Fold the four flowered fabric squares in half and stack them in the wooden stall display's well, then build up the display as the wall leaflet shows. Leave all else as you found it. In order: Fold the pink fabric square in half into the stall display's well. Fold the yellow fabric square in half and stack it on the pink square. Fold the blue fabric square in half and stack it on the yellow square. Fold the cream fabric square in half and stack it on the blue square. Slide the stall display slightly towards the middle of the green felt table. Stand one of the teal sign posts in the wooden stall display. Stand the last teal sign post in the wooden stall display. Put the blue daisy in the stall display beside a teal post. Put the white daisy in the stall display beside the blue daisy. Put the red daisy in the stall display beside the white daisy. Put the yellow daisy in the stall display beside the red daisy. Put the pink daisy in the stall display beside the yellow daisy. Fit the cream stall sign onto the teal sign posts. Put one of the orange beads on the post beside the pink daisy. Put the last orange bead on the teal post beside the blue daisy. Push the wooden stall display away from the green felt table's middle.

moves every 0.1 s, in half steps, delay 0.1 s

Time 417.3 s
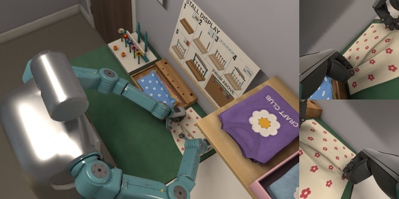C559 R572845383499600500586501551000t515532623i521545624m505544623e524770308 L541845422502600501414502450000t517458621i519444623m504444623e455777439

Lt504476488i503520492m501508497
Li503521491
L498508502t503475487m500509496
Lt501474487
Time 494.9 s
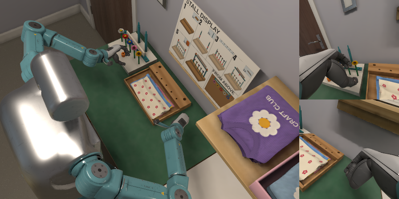C559 R538822409488593535576486564000t521544580i518547624m506544575e525768304 L473809497557582504470525408041t515481624i521426625m504425625e371754488

R525504490511496504500 L498488521497482482500
R527504489511494502500 L498490523495482483500
R527504489511494502500 L500492522495482481500
R525504490511494502500 L502494522496480480500
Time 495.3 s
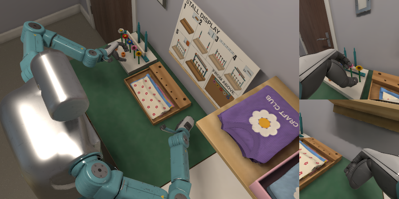C559 R544823407484589543574482565000t521544580i518547624m506544575e524767300 L473806502566575510486525404041t515481624i521426625m504425625e370754488

R527504489513496502500 L504494522495480483500
R527504489513496502500 L504496522495482483500
R525506490511494504500 L504498522497482482500
R525504492511494504500 L504502522497482482500
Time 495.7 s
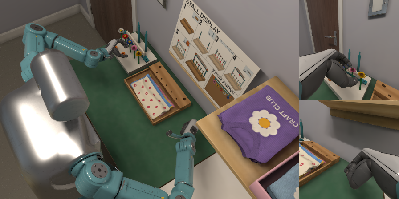C559 R549824405481585549572478566000t521544580i518547624m506544575e525765298 L474805507574565517502522403041t515481624i521426625m504425625e372757488

R527506491511496502500 L506502523495480483500
R527508489511496502500 L510502523495480483500e520518500
R528506489513494502500 L512502524497482482500
R529508491513494504500 L515504526497482482500
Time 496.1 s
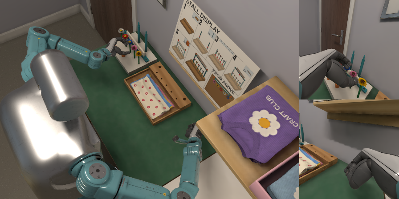C559 R553824403478581554570474567000t521544580i518547624m506544575e527760300 L475805511578558524517518403041t515481624i521426625m504425625e375761487

R527508489511496504500 L515504528495482483500
R527510489511496502500 L519502527495480483500e522542486
R528510489511494502500 L519504527495480483500e523550480
R527512491511494502500 L519508525495482485500e522550478
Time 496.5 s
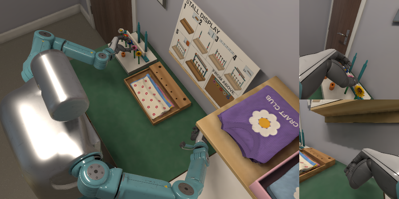C559 R560826401474575561568469567000t521544580i518547624m506544575e529756305 L479805518581547535533511406041t515481624i521426625m504425625e380768486

R523510492509496503500 L519506525497484484500e525544479
R519510493509496503500 L518504523498486486500e525538479
R517508493506496501500 L516504520498488488500e523532482
R513508496506498501500 L513504516498490490500e520526484
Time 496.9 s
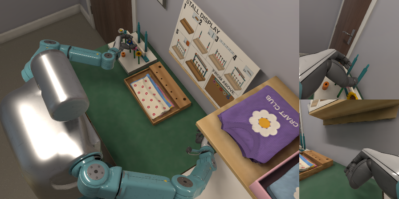C559 R565828399470570565565466567000t521544580i518547624m506544575e529759311 L483806523582539543545504411041t515481624i521426625m504425625e385777481

R511508496 L510506512499492492500e518524485
R509504496504500501500 L508502511499494494500e514520487
R506502499 L505502507499496496500e510516488
R502502500
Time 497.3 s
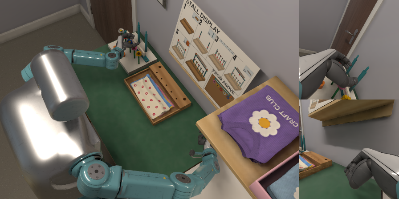C559 R567829398468567567565464567000t521544580i518547624m506544575e528761314 L485806527581535547550500414041t515481624i521426625m504425625e389782478

R502500500500498500500
hold
R500500500500500500500
hold
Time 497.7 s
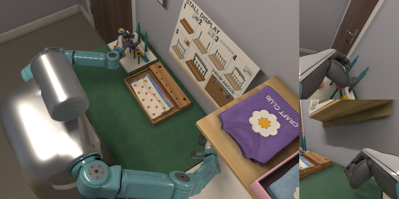C559 R568829398468567567564463567000t521544580i518547624m506544575e528762315 L485806527581534548551500414041t515481624i521426625m504425625e389783477

hold
L507502503t500496500i500504500m500504500
L514506508e514514489
L521508513500498500500t500496500i500504500m500504500e523524482
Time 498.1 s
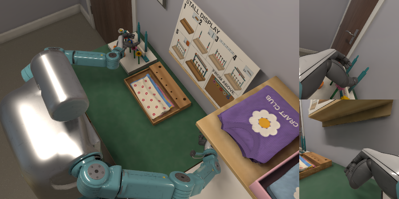C559 R568829398468567567565463567000t521544580i518547624m506544575e528762315 L486807527581534548551500414039t515480624i521426625m504426625e390783477

L526512518t500497500i500503500m500503500e531526478
L532512521t500497500m500501500e537524477
L534512522t501486497i500509498m500504499e542522476
L534512520t500501500i500499500m500499500e542520476
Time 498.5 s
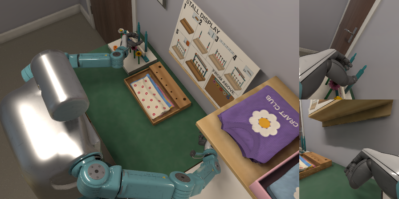C559 R568829398468567567565463567000t521544580i518547624m506544575e528762315 L491809531580534549552500414030t515476624i521431625m505431625e396788473

L530512519t501492498i500505499m500503499e541518479
L525510516t500506502i500497501m500500501e535512482
L521508515e532508486
L516506509e524506488
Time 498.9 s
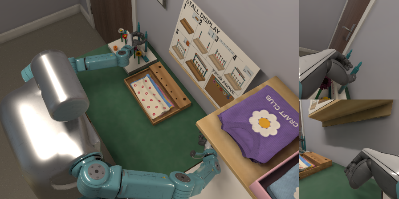C559 R568829398468567567565464567000t521544580i518547624m506544575e528762315 L498811535580534549552500414021t516470623i521435624m505433624e404792468

L512506508500498500500e519506491
Le511502494
hold
hold
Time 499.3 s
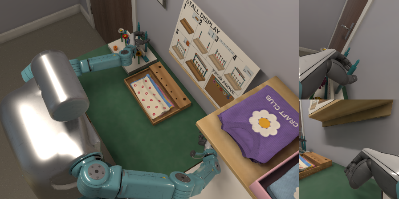C559 R568829398468567567565464567000t521544580i518547624m506544575e528762314 L500812537580534549552500415028t515475625i521432625m505432625e408793467

hold
hold
Lt500493500i500504500m500505500
hold
Li500504500m500505500
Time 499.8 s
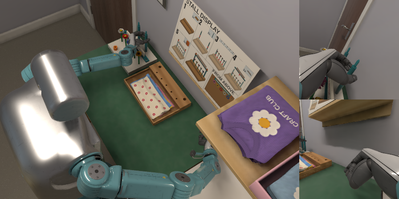C559 R568829398468567567565463567000t521544580i518547624m506544575e528762315 L500812537580534549553500415023t515472625i521434625m505434625e408793466

Lt500494500i500504500m500505500
Lt500495500i500504500m500505500
Lt500495500i500504500m500505500
Lt500500499i500504500m500500499
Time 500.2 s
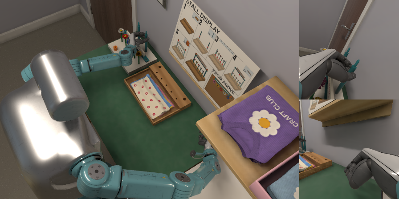C559 R568829398468567567565463567000t521544580i518547624m506544575e528762315 L500812537580534549553500415013t516466625i521439625m505439626e408793466

Li500505500
Lt500490497i500503499m500504498
Lt502476492i499510495m500509497
Lt503467485i499517491m500513495
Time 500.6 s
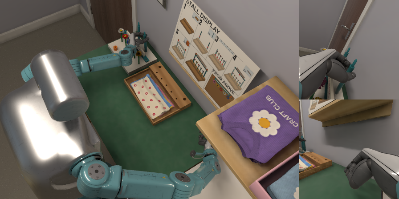C559 R568829398468567567565463567000t521544580i518547624m506544575e528762315 L500812537580534549553500415005t516462623i521444625m505441625e408793466

Lt503474487
Lt503484492i500511495m500506497
Lt504482491i499513494
Lt504479489i499516493m500507497
Lt505477487i499517492
Li500518492m501508497
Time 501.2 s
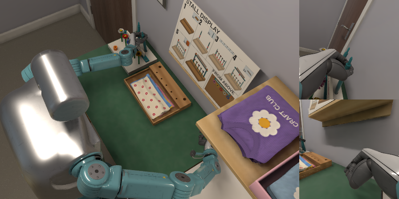C559 R568829398468567567565463567000t521544580i518547624m506544575e528762315 L501812537580534549552500415000t514452621i520445623m504446624e409793466

Lt505477487m501508496
Lt505477487
Li498518491m500508496
Lt505476487
L500500500
Li497518491
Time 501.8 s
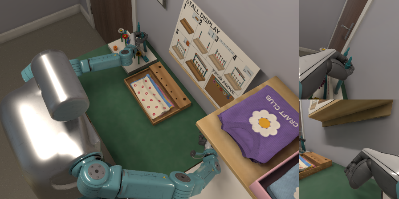C559 R568829398468567567565464567000t521544580i518547624m506544575e528762315 L501812537580534549552500415000t515451620i523447624m504447623e409793466

Lm501508496
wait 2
Lt505478488
Lt502490495i501509497m500503499
Lt500501499i501499500m499499500
Lt499503499i500497500m499498500
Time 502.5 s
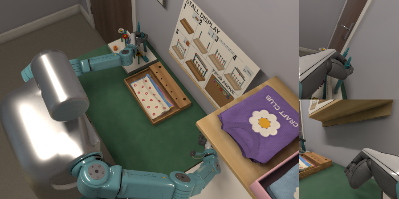C559 R568829398468567567565463567000t521544580i518547624m506544575e528762315 L501812537580534549552500415000t513450620i519445624m504448623e409792466

Lt499503499i500497500m500497500
Lt499508501i500495501m500495501
Lt500516503i501489501m500490501
Lt501519503i501489501m500487501
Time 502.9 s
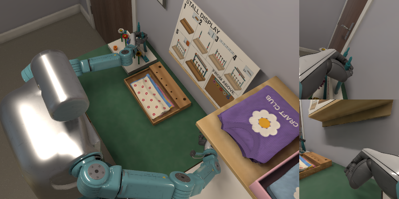C559 R568829398468567567565463567000t521544580i518547624m506544575e528762315 L501812537580534549553500415000t513455620i520441625m504444624e409793466

Lt501515503i501493501m500491501
Li501499500
Lt501504501
hold
